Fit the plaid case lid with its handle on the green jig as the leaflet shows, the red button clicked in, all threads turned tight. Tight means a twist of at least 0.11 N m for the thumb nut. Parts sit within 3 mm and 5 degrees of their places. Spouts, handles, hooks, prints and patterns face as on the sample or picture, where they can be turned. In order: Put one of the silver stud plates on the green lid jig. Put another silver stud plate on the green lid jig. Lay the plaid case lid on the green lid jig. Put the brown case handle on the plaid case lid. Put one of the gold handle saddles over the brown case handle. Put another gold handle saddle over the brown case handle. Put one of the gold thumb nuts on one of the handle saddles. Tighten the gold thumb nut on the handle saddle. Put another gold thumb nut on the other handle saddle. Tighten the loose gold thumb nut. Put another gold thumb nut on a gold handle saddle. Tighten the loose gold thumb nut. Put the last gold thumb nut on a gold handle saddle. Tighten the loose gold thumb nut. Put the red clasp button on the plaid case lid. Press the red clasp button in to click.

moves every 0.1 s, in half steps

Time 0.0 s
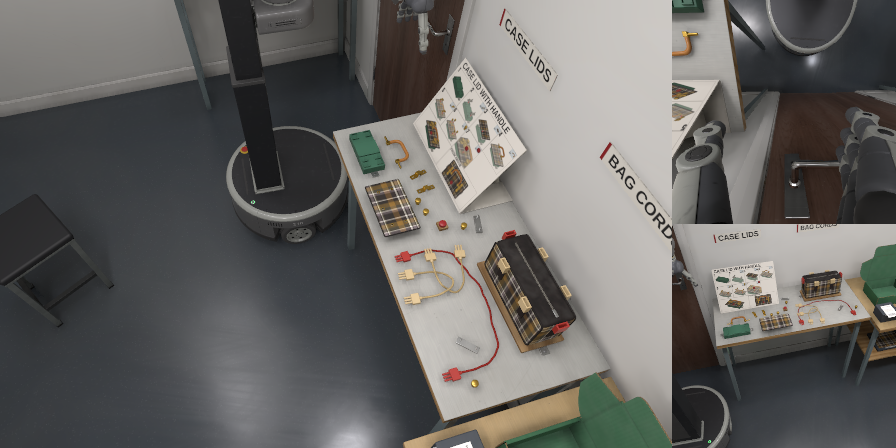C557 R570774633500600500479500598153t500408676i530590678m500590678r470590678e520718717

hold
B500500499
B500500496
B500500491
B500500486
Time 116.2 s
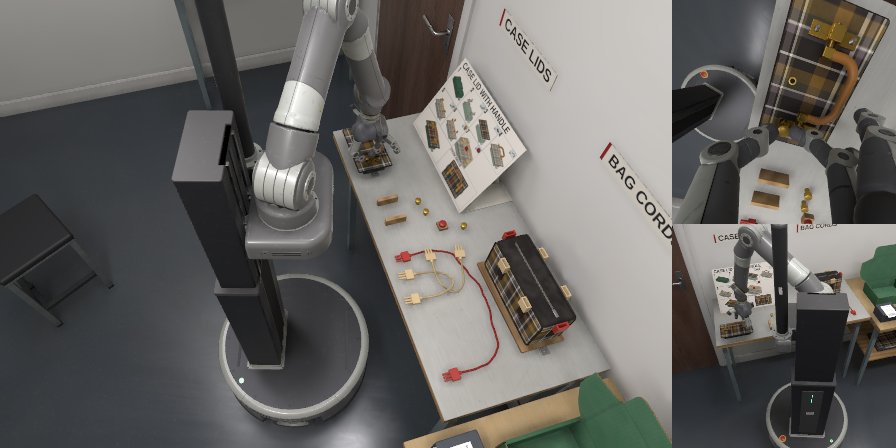C557 R525816527499600500592501540013t500481676i530599675m500517678r470600675e496657497

R500500500500606500500
R500498500500606498500e450510523
R498498498500606498500
R498500500500606500500
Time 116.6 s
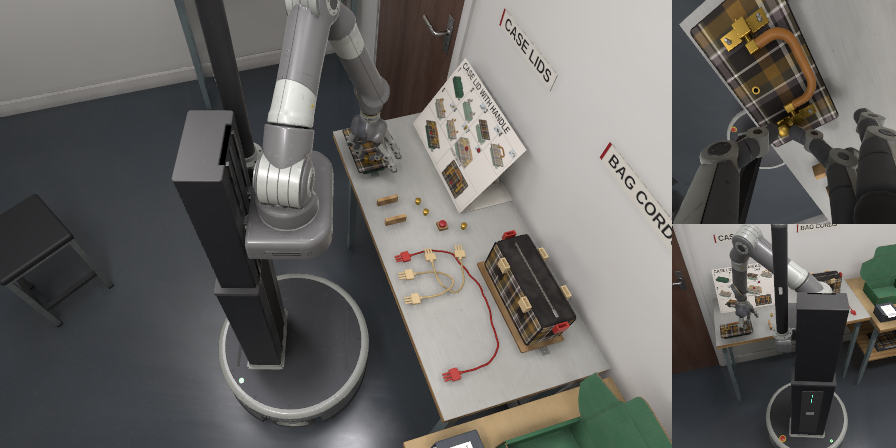C557 R525815527500600500595500469013t500481676i530599675m500517678r470600675e486659502

R500500500500608500500
R500500498500608498500
R498500498500606498500e442526523
R500500500500606500500
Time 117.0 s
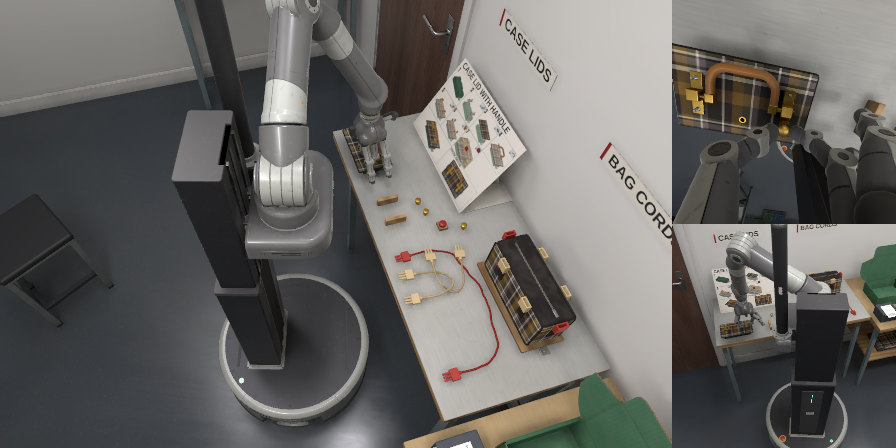C557 R524815527500600500531500405012t500481676i530599675m500516678r470600675e474663506

R500500500500608500500
R500500500500608500500m500493498r500499500
R500500500500598500500t500504499i500502499r500501499
R500500500500560500500
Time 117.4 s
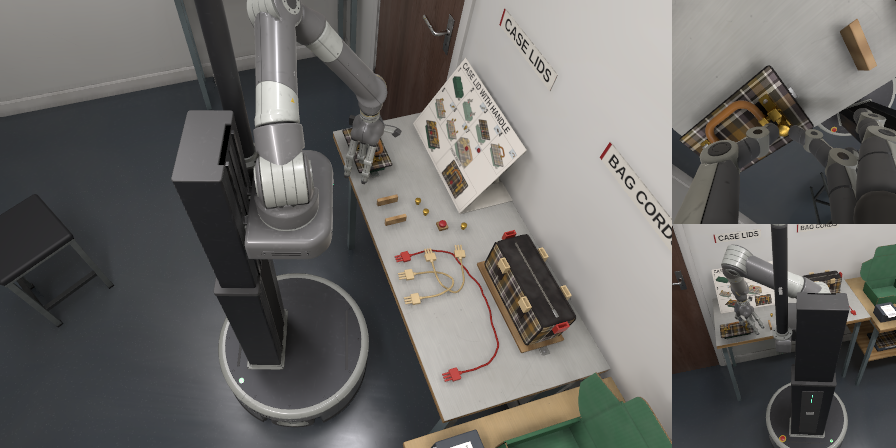C557 R524815527500600500452500412012t500481676i530599675m500516678r470599675e464670510

R500502500500520500500i500503498r500503498
Rt500504498i500503498
hold
Rt500503499i500501499m500495498r500501499
R500500500t500501500i500499500m500498499r500500501
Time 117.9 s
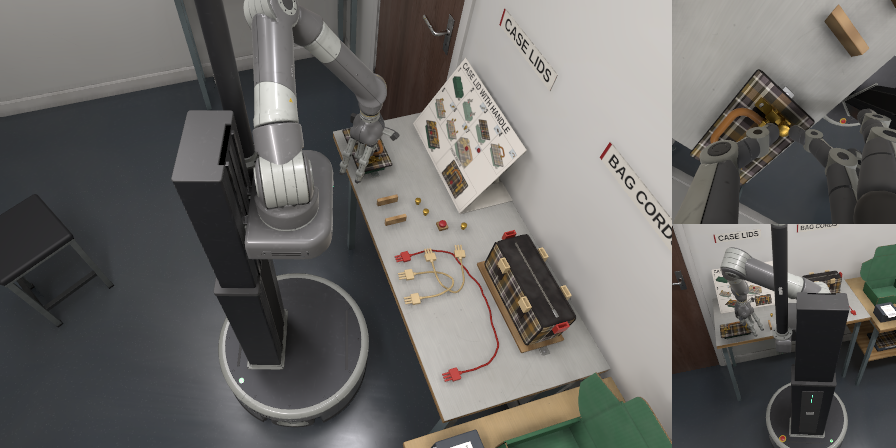C557 R524815527500600500444500417012t500481675i530603673m500517678r470602673e463671511

Rt500499500i500499501m500501500r500499501e504496498
Rt500498500i500499501m500502500
Rt500496500m500503500r500499500
hold
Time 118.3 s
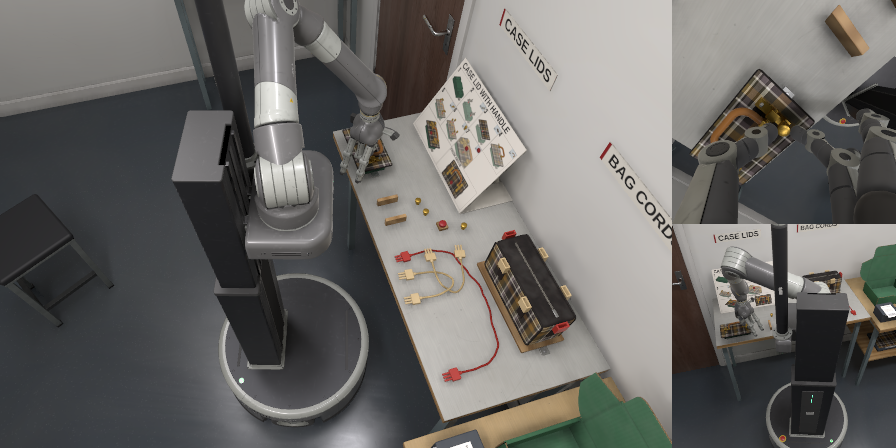C557 R524815528500600500444500417018t500479676i530602673m500519678r470601674e463670511

Ri500501499m500502500r500502499
Ri500512493r500512492
R500498498i500516490r500516490
Ri500514490r500516489e506492496
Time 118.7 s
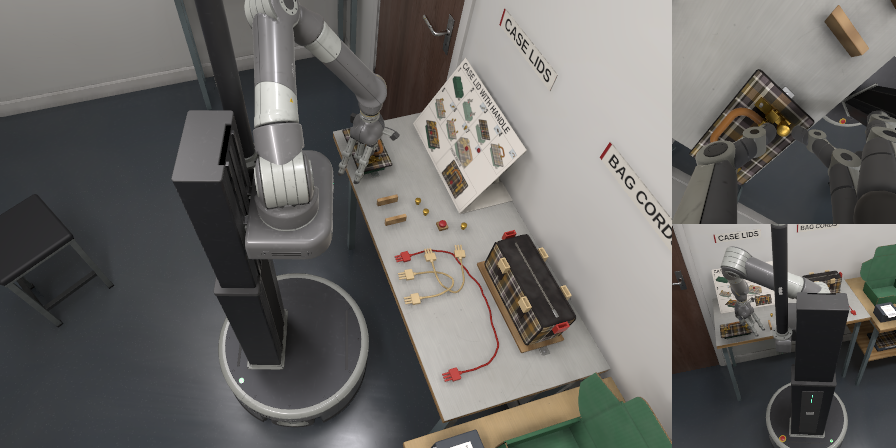C557 R524815527500600500444500417021t500477676i530615666m500521678r470614666e463670511

R500496500500492500500i500511491r500512491e514486494
R502498500500454500500i500509493r500508494e530478489
R500500500500412500500i500509492r500505496
R500500500500394500500i500504496
